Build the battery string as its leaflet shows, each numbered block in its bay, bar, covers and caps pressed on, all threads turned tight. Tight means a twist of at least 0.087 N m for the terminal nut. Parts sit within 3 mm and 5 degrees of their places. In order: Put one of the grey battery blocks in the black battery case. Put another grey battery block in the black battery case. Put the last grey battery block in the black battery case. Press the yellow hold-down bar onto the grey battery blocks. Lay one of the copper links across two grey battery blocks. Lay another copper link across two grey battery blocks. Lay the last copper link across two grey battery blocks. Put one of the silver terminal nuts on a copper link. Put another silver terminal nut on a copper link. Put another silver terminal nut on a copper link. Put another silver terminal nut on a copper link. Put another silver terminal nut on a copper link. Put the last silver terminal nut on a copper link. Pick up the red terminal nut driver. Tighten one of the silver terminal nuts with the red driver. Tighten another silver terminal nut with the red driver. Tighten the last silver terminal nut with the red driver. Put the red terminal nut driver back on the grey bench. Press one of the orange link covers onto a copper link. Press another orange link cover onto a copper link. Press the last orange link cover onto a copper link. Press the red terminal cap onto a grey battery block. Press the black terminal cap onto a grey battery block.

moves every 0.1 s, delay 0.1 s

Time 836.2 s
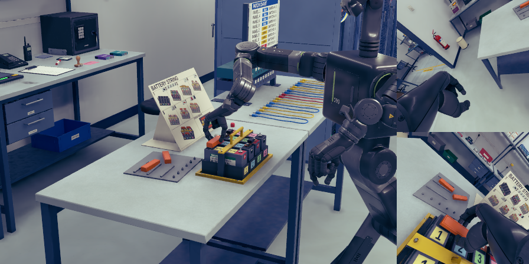C518 R517664736502600502411501546027t516525624i524566625m507566625r490543556l478542551e550597799 L584644590500600500599500515006t516468624i516438626m506457574r490460566l478461559e684606576

Ri500507500m500507500r500499504l500499503
Ri500502500r500497504l501499505
Rr500498504l501499504
hold
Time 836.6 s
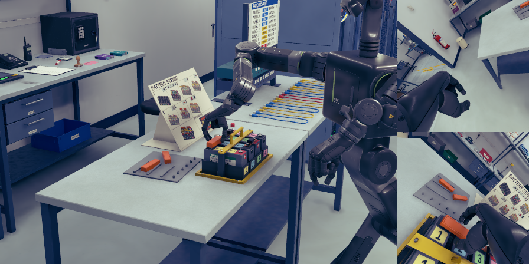C518 R517664736502600502411501546041t516519624i524574625m507575625r490540561l478540556e550597799 L584644590500600500599500515006t516468624i516438626m506457574r490460566l478461559e684606576

R500495501l500499502e500493498
R500485501r500500502e501491500
R495476503500498500500l500500501e504489505
R485473507500494500500t499501500r500501501
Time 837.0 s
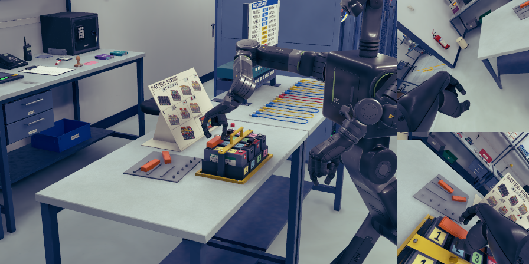C518 R517660736502600502411501545041t516519624i523574625m507575625r490539565l478539559e550595799 L584644590500600500599500515006t516468624i516438626m506457574r490460566l478461559e684606576

R472480512500489501500r500501501
R460495518499485501500
R452511522499482500500
R452523522499481501500
